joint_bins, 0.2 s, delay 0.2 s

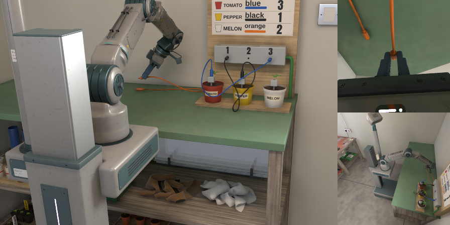R joints -3 56 -3 64 40 74 52, 685 146 96, -15 58 -80, -93 -36 -9, 13. Torso joints 536. Base. Camera -915 -595 540, 88 35 -33, 35 -93 -4

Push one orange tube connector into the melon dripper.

135 96 124 165 119 108 99 0 128 128 128 128
